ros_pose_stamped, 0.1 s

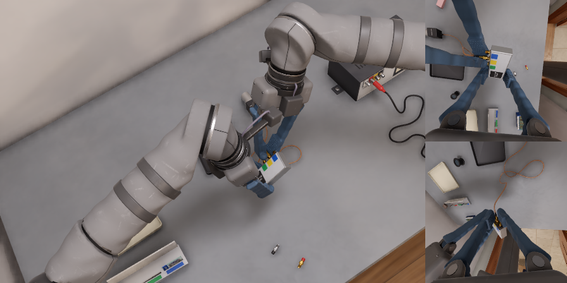R 530 -16 177, -21 35 -91, 0 -93 -36, 7. L 490 21 155, 1 -29 -96, -100 0 -1, 37. Camera 113 148 967, 52 -8 -85, -37 -92 -14
right_pose: {position: {x: 0.5302, y: -0.0163, z: 0.1769}, orientation: {x: -0.978, y: -0.018, z: 0.105, w: 0.180}}
right_gripper: {position: 0.0071}
left_pose: {position: {x: 0.4895, y: 0.0214, z: 0.1552}, orientation: {x: 0.699, y: -0.700, z: 0.107, w: 0.099}}
left_gripper: {position: 0.0366}

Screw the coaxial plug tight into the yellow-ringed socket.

right_pose: {position: {x: 0.5307, y: -0.0169, z: 0.1757}, orientation: {x: -0.979, y: -0.015, z: 0.104, w: 0.172}}
right_gripper: {position: 0.0182}
left_pose: {position: {x: 0.4897, y: 0.0215, z: 0.1566}, orientation: {x: 0.699, y: -0.702, z: 0.101, w: 0.095}}
left_gripper: {position: 0.0202}
